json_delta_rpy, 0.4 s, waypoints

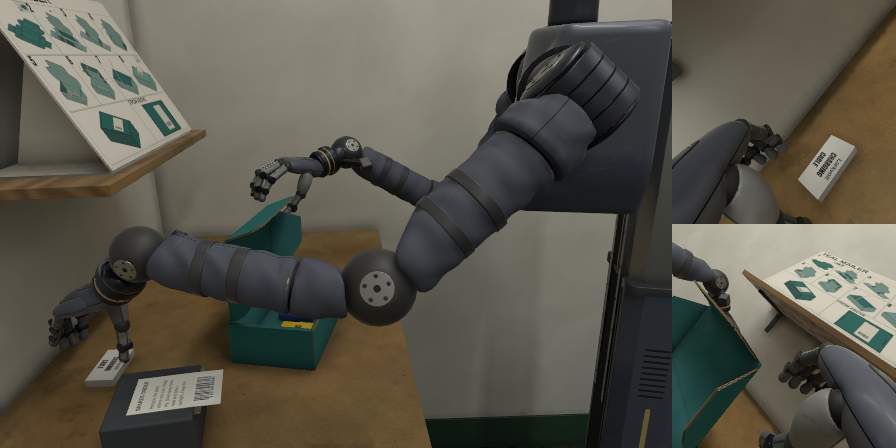R 583 -39 199, 42 52 -74, 43 61 67, 57, tips 15 11 124, 21 83 126, 4 83 125, -13 84 122, -27 86 109. L 731 340 79, 16 -6 -99, -97 16 -17, 75, tips 15 -1 124, 21 -91 125, 4 -92 125, -13 -93 122, -28 -94 108. Base. Camera 186 918 487, 25 -92 -31, -97 -26 -4

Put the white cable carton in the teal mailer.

{"right": {"position": {"x": -0.1, "y": -0.1, "z": 0.1}, "grip": 0.60, "thumb": {"thumb_x": 0.0, "thumb_y": -0.2, "thumb_z": 0.0}, "index": {"index_x": 0.0, "index_y": 0.2, "index_z": 0.0}, "middle": {"middle_x": 0.0, "middle_y": 0.1, "middle_z": 0.0}, "ring": {"ring_x": 0.0, "ring_y": 0.2, "ring_z": 0.0}, "little": {"little_x": 0.1, "little_y": 0.0, "little_z": 0.0}}, "left": {"position": {"x": 22.3, "y": -28.9, "z": -14.5}, "rotation": {"roll": -4.8, "pitch": 1.8, "yaw": 15.7}, "thumb": {"thumb_x": 0.1, "thumb_y": 0.6, "thumb_z": 0.0}, "index": {"index_x": 0.0, "index_y": -0.2, "index_z": 0.0}, "middle": {"middle_x": 0.1, "middle_y": 0.7, "middle_z": -0.1}, "ring": {"ring_x": 0.0, "ring_y": -0.4, "ring_z": 0.0}, "little": {"little_x": -0.4, "little_y": 0.2, "little_z": -0.3}}}
